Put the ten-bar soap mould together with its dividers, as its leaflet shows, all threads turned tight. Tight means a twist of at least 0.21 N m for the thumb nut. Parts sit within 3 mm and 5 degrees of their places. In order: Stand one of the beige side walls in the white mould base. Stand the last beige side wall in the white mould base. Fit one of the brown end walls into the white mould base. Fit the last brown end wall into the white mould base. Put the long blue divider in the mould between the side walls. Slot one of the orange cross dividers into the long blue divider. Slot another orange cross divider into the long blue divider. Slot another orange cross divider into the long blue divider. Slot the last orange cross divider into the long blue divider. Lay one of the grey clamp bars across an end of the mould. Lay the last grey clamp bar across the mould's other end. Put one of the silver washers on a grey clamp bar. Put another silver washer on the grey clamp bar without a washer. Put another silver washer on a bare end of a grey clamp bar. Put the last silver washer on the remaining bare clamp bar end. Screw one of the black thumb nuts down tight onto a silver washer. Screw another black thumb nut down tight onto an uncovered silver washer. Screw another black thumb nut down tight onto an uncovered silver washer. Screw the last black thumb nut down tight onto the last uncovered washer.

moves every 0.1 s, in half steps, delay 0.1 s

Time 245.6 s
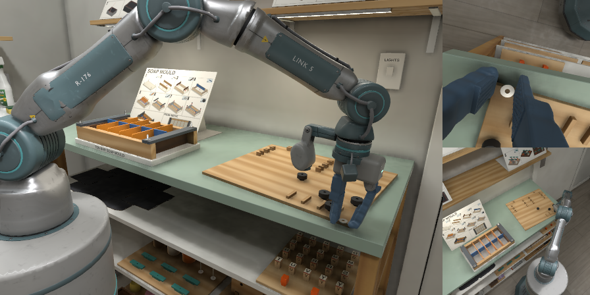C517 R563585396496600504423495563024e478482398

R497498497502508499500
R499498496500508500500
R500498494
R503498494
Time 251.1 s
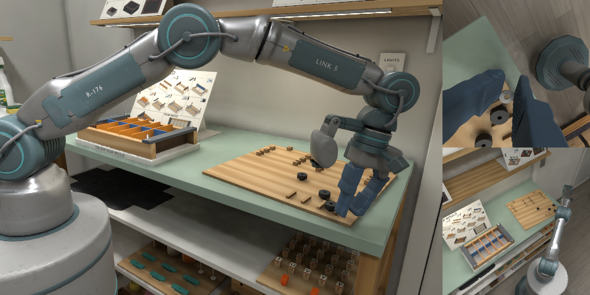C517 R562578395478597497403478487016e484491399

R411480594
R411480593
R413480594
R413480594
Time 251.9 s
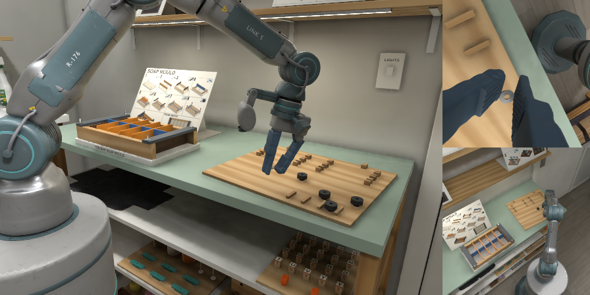C517 R526571435478598497403478487016e456463418

R413480596
R413480596
R413482596
R413480594
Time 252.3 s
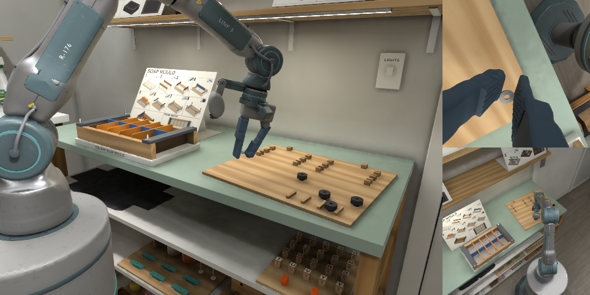C517 R508567454478598497403478487016e445457424

R413480596
R411480593
R413482596
R413482596
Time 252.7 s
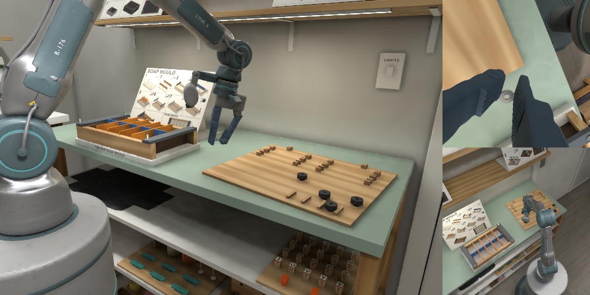C517 R490564474478598497403478487016e435454429

R413480596
R411480595
R413480596
R413482596
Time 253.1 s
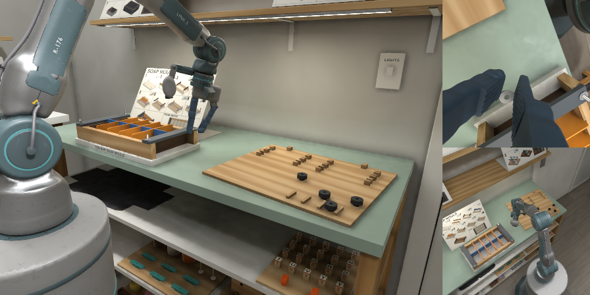C517 R473561493478598497403478487016e428453435

R413488598
R411492597
R413496598
R413496598
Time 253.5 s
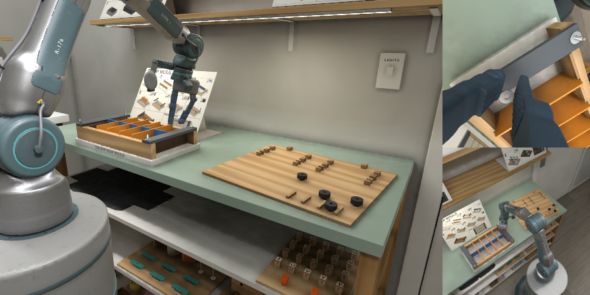C517 R455559512478598497403478487016e423455443

R413498598
R413498598
R413498598
R413498598
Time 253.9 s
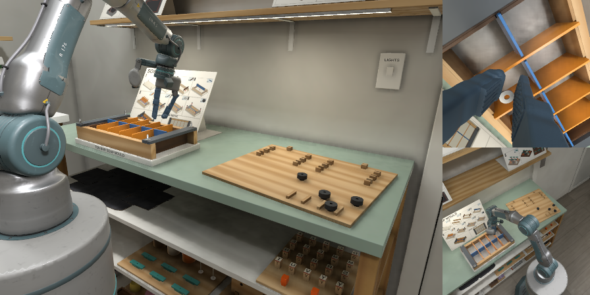C517 R440559529478598497403478487016e419458451

R413498598
R413498598
R411498597
R413498598
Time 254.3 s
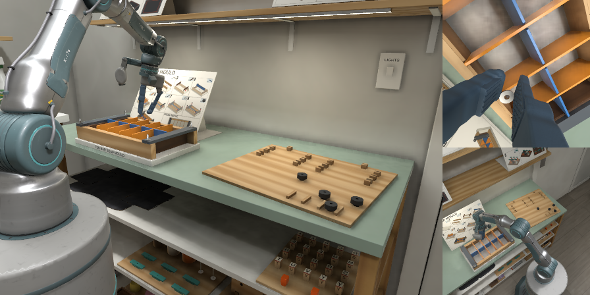C517 R420559551478597497403478487016e412468467

R413498596
R415500596
R420504589
R432510574
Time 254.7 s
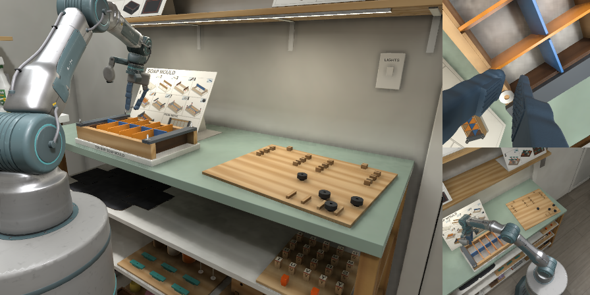C517 R402559571478597497403478487016e406481481

R460518545
R484524518
R500516502
hold
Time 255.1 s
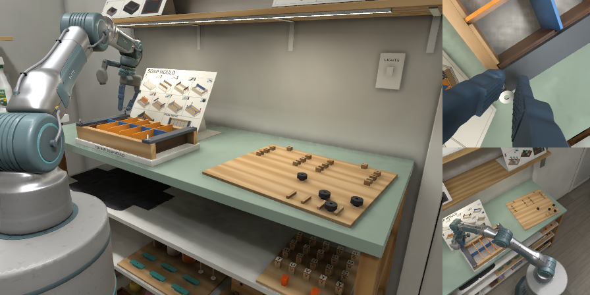C517 R395563579478597497403477487016e403488487

R502498498
R502498496502500500500
hold
hold
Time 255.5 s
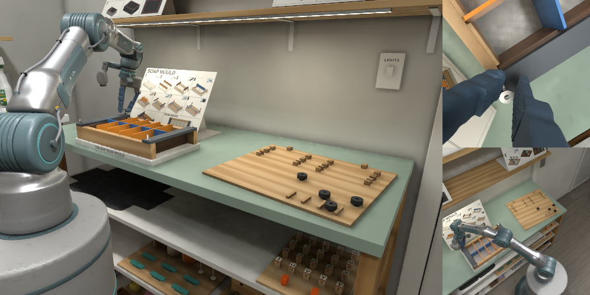C517 R395564579477597498403477487016e403487486

hold
hold
R502498496
R504498497
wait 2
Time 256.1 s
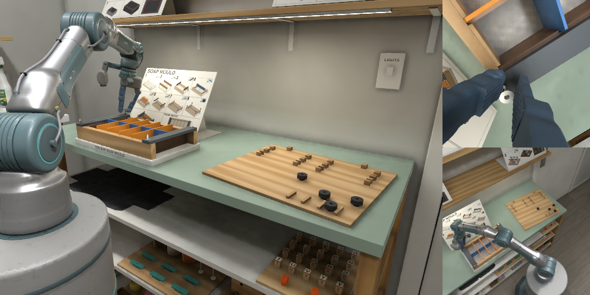C517 R395564579477597498403477487016e404487486

hold
R501500496
R501504496
R502506496
R502506496
R502506496
